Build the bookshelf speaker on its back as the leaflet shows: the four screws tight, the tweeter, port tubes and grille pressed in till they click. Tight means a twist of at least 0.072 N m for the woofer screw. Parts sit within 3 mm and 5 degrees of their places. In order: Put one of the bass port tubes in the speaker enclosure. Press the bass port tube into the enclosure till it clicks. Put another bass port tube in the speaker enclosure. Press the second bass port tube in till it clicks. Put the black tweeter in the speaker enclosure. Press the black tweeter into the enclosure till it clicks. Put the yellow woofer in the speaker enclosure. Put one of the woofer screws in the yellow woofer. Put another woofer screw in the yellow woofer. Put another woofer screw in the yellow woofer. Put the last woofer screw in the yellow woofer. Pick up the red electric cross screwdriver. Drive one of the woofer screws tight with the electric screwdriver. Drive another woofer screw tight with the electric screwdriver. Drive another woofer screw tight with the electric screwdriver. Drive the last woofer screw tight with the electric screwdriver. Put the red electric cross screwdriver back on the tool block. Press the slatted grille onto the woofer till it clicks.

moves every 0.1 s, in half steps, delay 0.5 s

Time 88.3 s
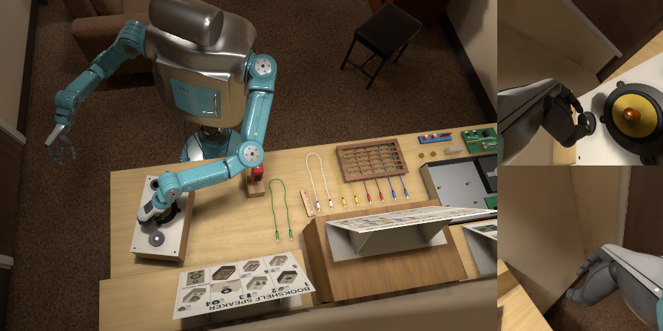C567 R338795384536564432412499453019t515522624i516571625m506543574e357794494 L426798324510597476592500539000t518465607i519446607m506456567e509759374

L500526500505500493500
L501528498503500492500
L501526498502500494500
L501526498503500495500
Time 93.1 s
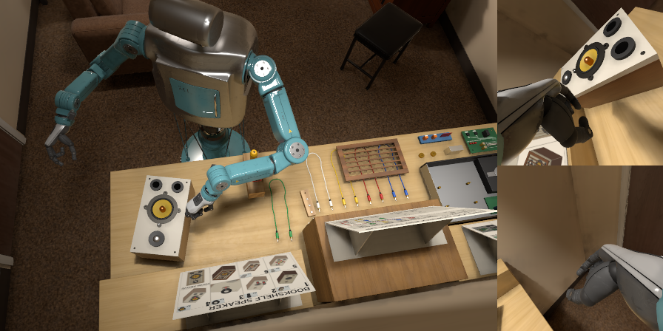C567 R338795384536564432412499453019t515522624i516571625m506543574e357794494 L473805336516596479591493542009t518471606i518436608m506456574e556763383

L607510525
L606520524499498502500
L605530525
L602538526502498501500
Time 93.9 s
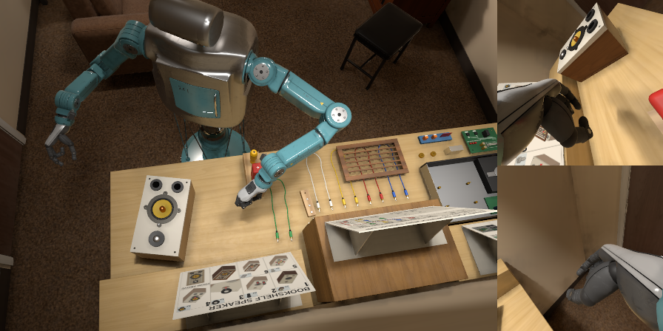C567 R338795384536564432412499453019t515522624i516571625m506543574e357794494 L515807346515596478590496544009t518471606i518436608m506456574e587749408

L594556523
L595556521499498502500e508504520
L595554521e508516523
Re498500499 L591552521499498502500e506522519
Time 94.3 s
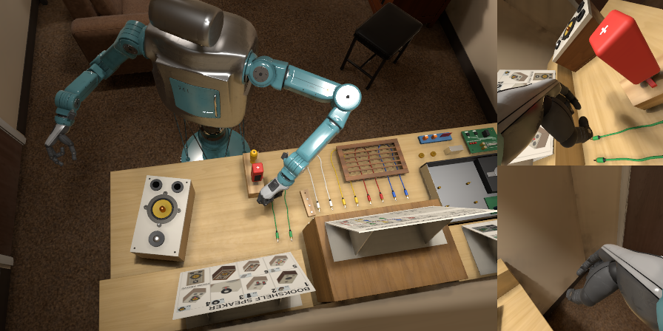C567 R338795384536564432412499453019t515522624i516571625m506543574e357794494 L536816351514597478589497545009t518471606i518436608m506456574e593738420

L587554523
L573546518497498500500
L553534516
L530520509
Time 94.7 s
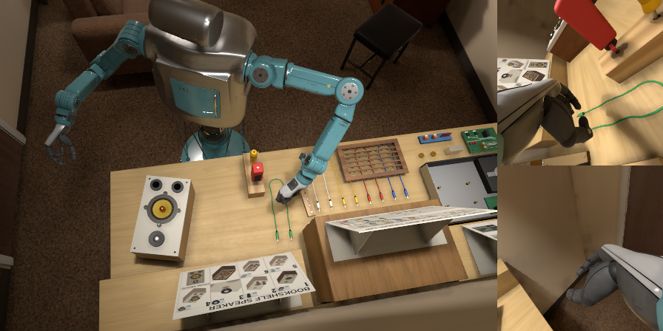C567 R338795384536564432412499453019t515522624i516571625m506543574e357794494 L558829356513597478588499547009t518471606i518436608m506456574e595736426

L512510504
hold
hold
hold
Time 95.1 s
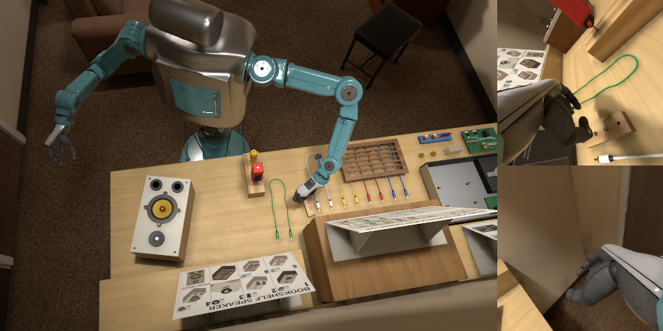C567 R338795384536564432412499453019t515522624i516571625m506543574e357794494 L575839360512597477587500549009t518471606i518436608m506456574e595740428

hold
hold
hold
R500496500e505500496 L500494500
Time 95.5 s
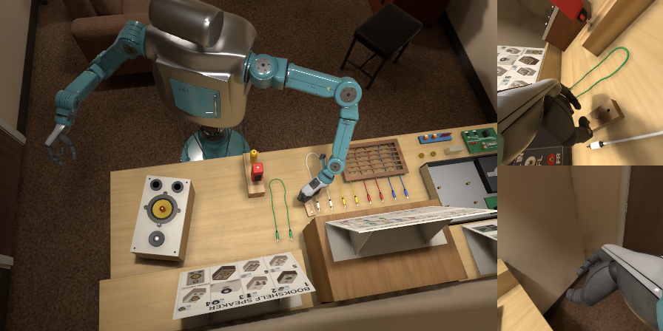C567 R338795384536564432412499453019t515522624i516571625m506543574e357794494 L577841361512596477587500548009t518471606i518436608m506456574e595741428

R500482500e513496492 L500482500e500486503
R500466500e517482490 L500466500e500470503
R502452501e515470489 L500452500e502458504
R500442500e511464488 L500444500e503452507
R500444500500500500500e508462489 L500444500e503452507
R500452500e509462491 L500452500e502456504
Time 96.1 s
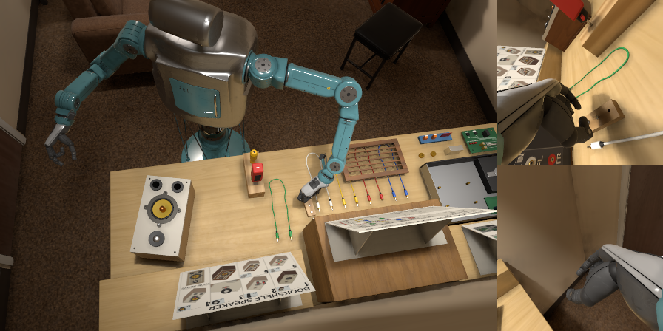C567 R338795384536564432412499453019t515522624i516571625m506543574e357794494 L577840361513597477588500548009t518471606i518436608m506456574e595741428

R500460500e509464494 L499458502e500458500
R500462500e510466493 L500460500e500460500
R500464500e512466494 L502464501e500462497
R500472500e516468494 L500472500e497464490
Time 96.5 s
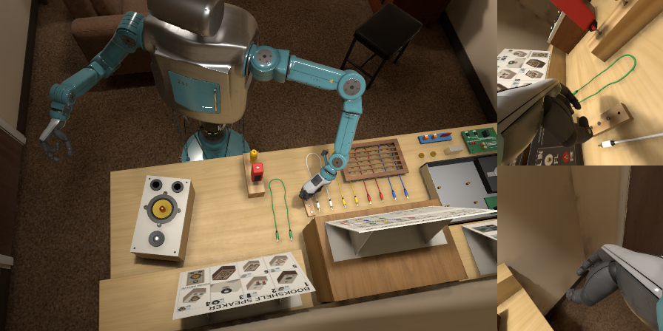C567 R338784384536564432412499453019t515522624i516571625m506543574e360789491 L577830361513596477587500548009t518471606i518436608m506456574e596733430

Re513484495
hold
hold
R498498499
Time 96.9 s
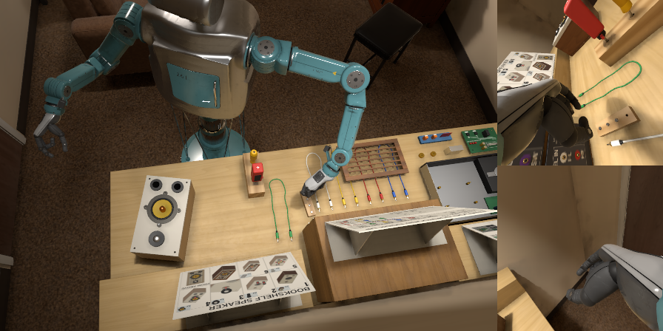C567 R338774384536564432412499453019t515522624i516571625m506543574e363779490 L577820361513597477588500548009t518471606i518436608m506456574e596722430

hold
hold
L500486500
L500466500
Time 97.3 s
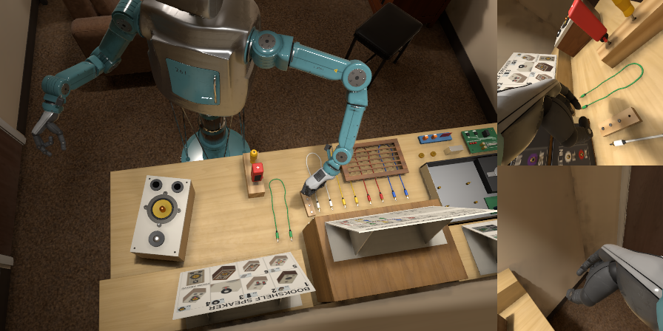C567 R338773384536564432412499453019t515522624i516571625m506543574e365777489 L577819361513597477588500548009t518471606i518436608m506456574e595719429

L500442500
L500420500
L501420498
L501436498
L501462498
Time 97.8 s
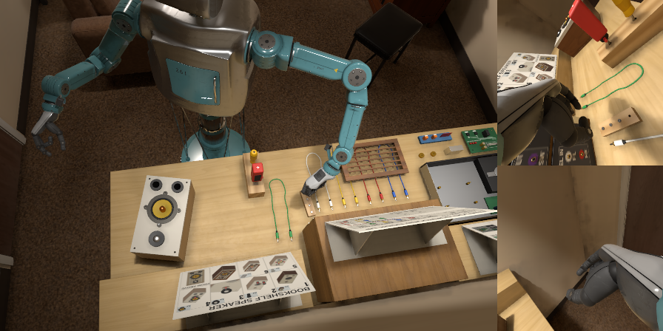C567 R338773384536564432412499453019t515522624i516571625m506543574e365777489 L577818361513596477588500548009t518471606i518436608m506456574e596719430

hold
hold
hold
L498500499
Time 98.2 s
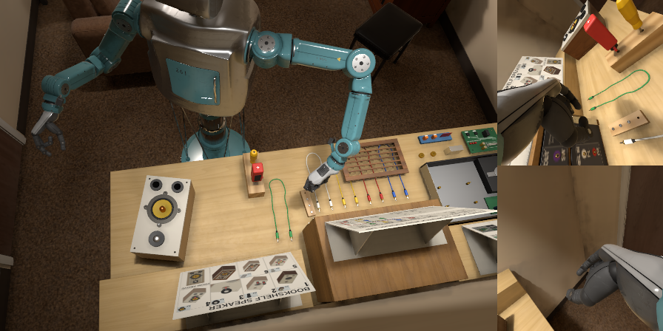C567 R338773384536564432412499453019t515522624i516571625m506543574e365777489 L577803361513596477587500549009t518471606i518436608m506456574e598714438

L495498497500502500500
L490496493501506498500
L482494487501510498500
L474490484500512497500
